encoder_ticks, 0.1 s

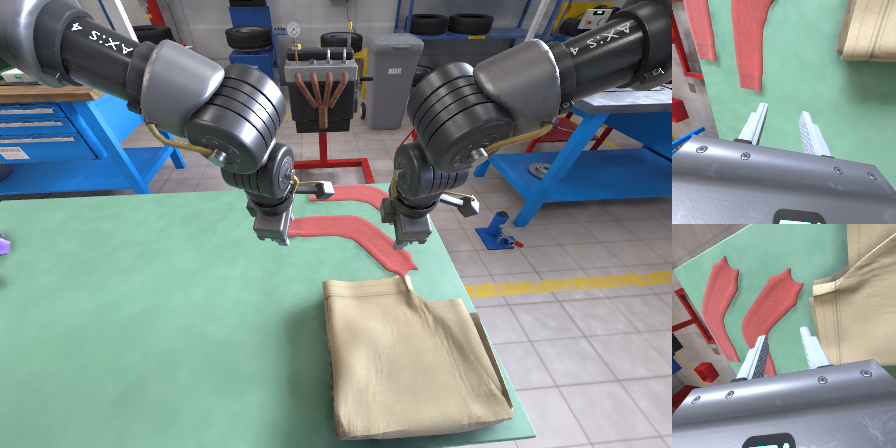R joints 126 15 -117 124 -63 2 103, 486 -123 968, 32 -1 -95, -95 -4 -32, 45. L joints 127 11 -117 121 -62 2 102, 496 104 969, 35 1 -94, -93 9 -35, 45. Torso joints 649. Base. Head 0 45. Camera 130 1 1348, 71 0 -71, 0 -100 0
3487,2215,719,3459,1333,2076,3223,45,3488,2173,714,3429,1338,2067,3205,45,649,0,0,2048,2048,2560

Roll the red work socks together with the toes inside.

3469,2230,702,3400,1337,2094,3104,45,3468,2147,693,3354,1337,2062,3061,45,649,0,0,2048,2047,2560
